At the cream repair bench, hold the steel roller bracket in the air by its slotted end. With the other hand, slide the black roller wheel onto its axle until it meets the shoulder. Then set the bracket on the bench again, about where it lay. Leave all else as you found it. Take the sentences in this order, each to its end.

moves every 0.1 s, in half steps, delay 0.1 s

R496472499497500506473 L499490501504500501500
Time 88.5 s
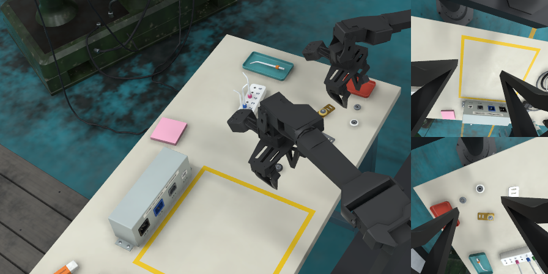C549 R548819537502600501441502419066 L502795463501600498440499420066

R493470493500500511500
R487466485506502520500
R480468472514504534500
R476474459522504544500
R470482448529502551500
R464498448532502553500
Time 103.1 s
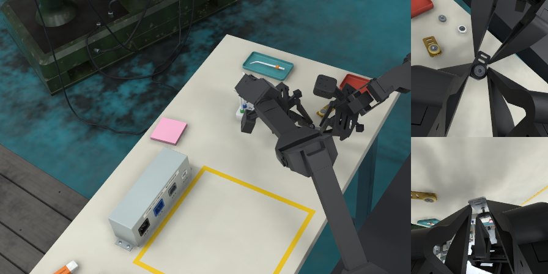C549 R527825518434573518475501403024 L524827524567574497499497400024

L503498503
L503500503504500501509
L501500501
L501500501
hold
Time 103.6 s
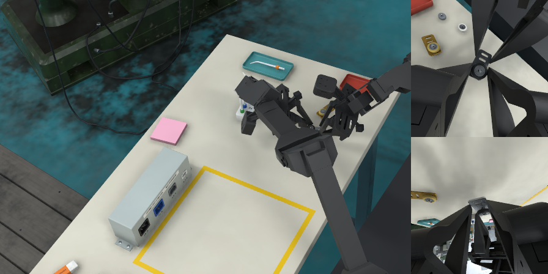C549 R527825518434573518475501403024 L524829524567574498500497400024

hold
L501490501503502500509
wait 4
L500476506507500501500
hold
R492446503
hold
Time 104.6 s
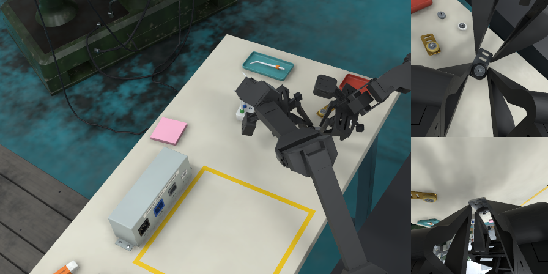C549 R528825518434573518475501403024 L524829524567574498500498400025

L500476506506500500512
hold
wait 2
R492450503 L493474504504500501500
R492460506497502506500 L480464503501500501500
R492466506 L463452503503498503500
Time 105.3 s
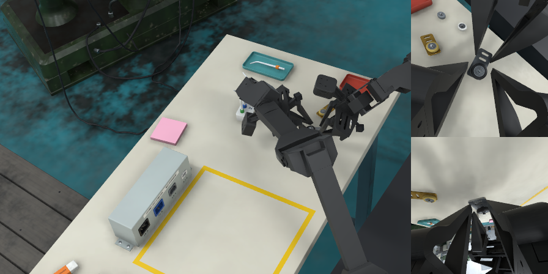C549 R527825518434573518475501403024 L524829524567574497499497400037

R493468507 L448442502
R493468504497504509500 L435434498
R500472503497510509500 L429422489509498503500
R510476501499518510500 L431420482510500504500
R518480501500526511500 L439430479510500504500
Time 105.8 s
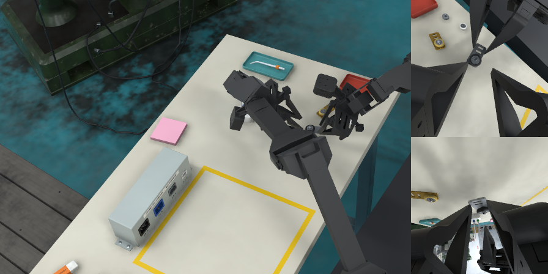C549 R527824519434572520471501404024 L515820523567574497500497400037

R524488496502534516500 L450440482
R523500494502538516500 L467450490
R517508494503538517500 L483456497
R508510497500536517500
R501512499502534516500
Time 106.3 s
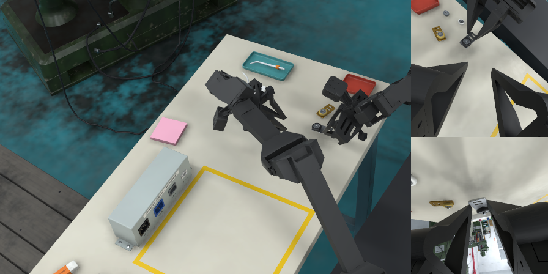C549 R532829520437568538449500414024 L507816519567574498500497400037

R499508499500526514500
R499504496500518511500
R497502494
R497500492
R497496492
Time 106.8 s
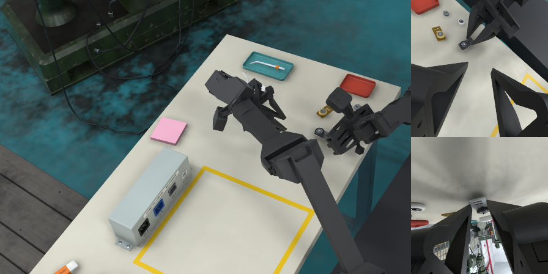C549 R533836521441564548436499423024 L507816519567574498500497400037

R497490492497500506500
hold
R500492492
hold
hold
R500492492497500503515
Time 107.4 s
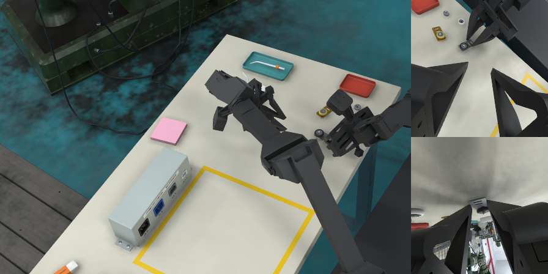C549 R532836521440563549436498423024 L507816519567574498500497400037

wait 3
R497474492
R497430500494500506500
R501386504494500509500
R516352507
R527334510
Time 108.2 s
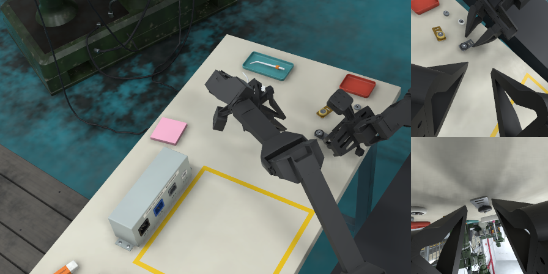C549 R533833521441563550435499424039 L507816519567574498500497400037

R535346512
R535374510494498509500
R527406504
hold
hold
